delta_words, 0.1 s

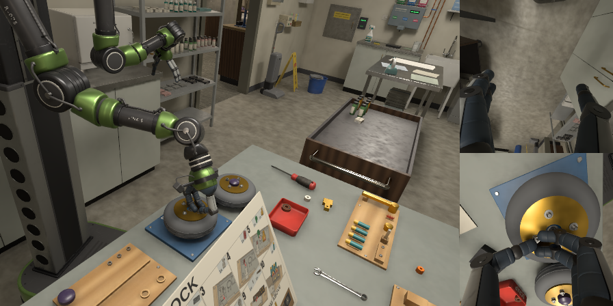R -16 573 638, 0 100 0, -68 0 74, 0, tips 0 -8 128, 12 10 131, -12 3 128. L -275 454 1492, 7 99 12, -92 1 40, 126, tips 0 75 145, 12 -74 147, -12 -74 147. Base. Camera 648, 6 50 86, 99 -12 0

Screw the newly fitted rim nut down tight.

R right 1 down 2 near 2 cw 25t500507495i500489494m500498499 L right 0 B500500500
